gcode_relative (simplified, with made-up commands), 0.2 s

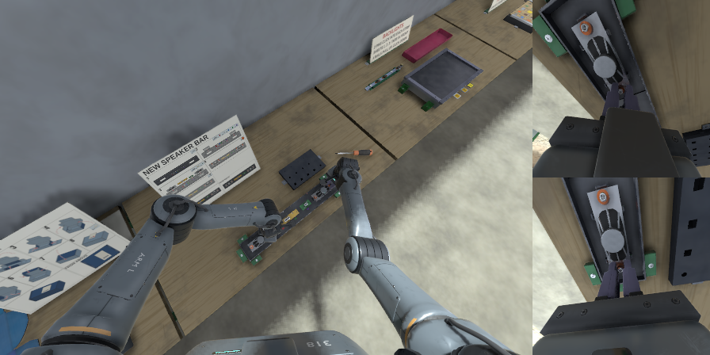R 524 -351 38, 0 1 -100, 85 53 0, 13. L 312 -25 37, 0 0 -100, 100 -5 0, 13. Base. Head -4 68. Camera 217 -4 945, 38 -3 -93, -7 -100 0

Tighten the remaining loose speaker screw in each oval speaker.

T1 G91 G1 X0.0 Y-0.5 Z1.3 A0.0 B0.0 C22.4 S12.6
T2 G91 G1 X-0.2 Y0.0 Z0.5 A-0.1 B0.0 C18.9 S12.5
